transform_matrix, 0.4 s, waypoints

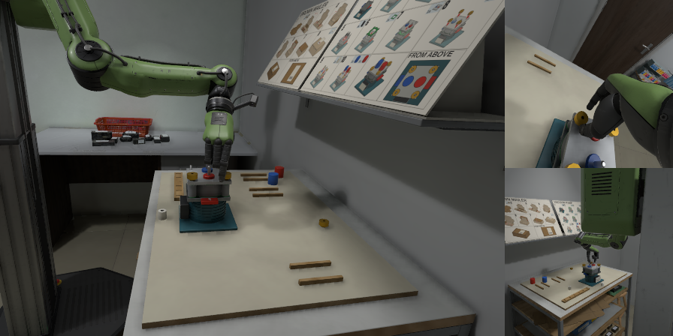R 404 -554 967, -1 -2 -100, -39 -92 2, 19, tips 14 23 125, 15 70 125, 6 43 74, -10 40 66. Base. Camera 172 -1184 1193, 42 86 -30, 91 -42 7
matrix: 0.923 -0.385 -0.008 0.404 -0.385 -0.923 -0.023 -0.554 0.002 0.024 -1.000 0.967; gripper: 0.019; thumb: 0.014 0.023 0.125; index: 0.015 0.070 0.125; middle: 0.006 0.043 0.074; ring: -0.010 0.040 0.066
base: 0.000 0.000 0.000

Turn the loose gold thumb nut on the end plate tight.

matrix: 0.928 -0.371 0.014 0.429 -0.371 -0.928 0.013 -0.559 0.008 -0.017 -1.000 0.968; gripper: 0.016; thumb: 0.016 0.026 0.124; index: 0.015 0.069 0.125; ring: -0.010 0.040 0.065
